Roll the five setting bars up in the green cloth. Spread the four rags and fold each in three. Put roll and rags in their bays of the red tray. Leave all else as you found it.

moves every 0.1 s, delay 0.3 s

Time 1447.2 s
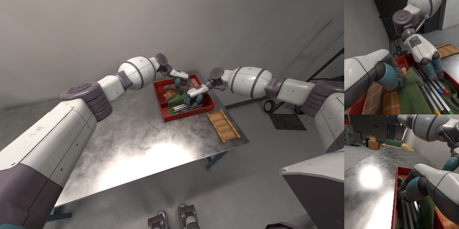C554 R530657373481591463402478497000t521551653i524569655m509555592e632577317 L520649405522594475407513466000t520452651i525434653m508444579e431580316 E486554

Rt503527489i505473489m500499496
Rt500500499i500498500
Rt500498499m500500499
Ri501499500m500500502
Rt501505497i501494498m500500499
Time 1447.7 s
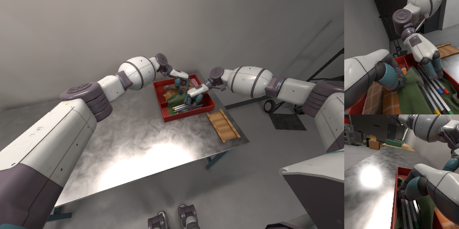C554 R530656373481591464402478496000t521552654i525567656m509555592e632576317 L520649405522594475407513466000t520452651i525434653m508444579e431580316 E486554

Rt501504499i501496499m500500497
Rt501509497i501492497
Rt501504499i501497499m500500497
R500498500t501499499i500501500m500500499
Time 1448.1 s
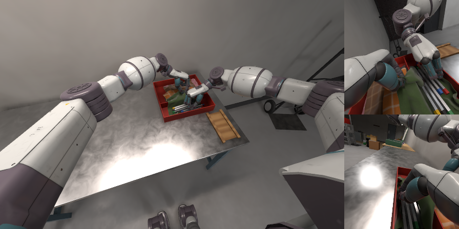C554 R530656373481591464402478496000t520549653i525566656m509554590e632576317 L520649405522594475407513466000t520452651i525434653m508444579e431580316 E486554

R501497501t501488500i499513501m500500503
R502495501t500479500i497521500m500500506
R502494501t500480500i497523500m500500506
R502494501t500487500i498513499
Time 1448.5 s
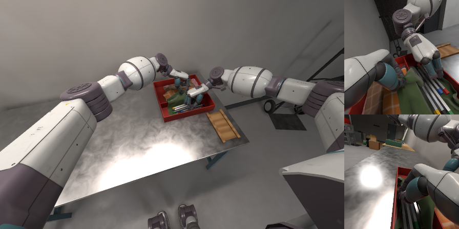C554 R530656373481591464402478496000t521550653i525566655m509554586e632576317 L520649405522594475407513466000t520452651i525434653m508444579e431580316 E486554

R502496501
R503498501
R504500501501499499500
R505501501501498498500
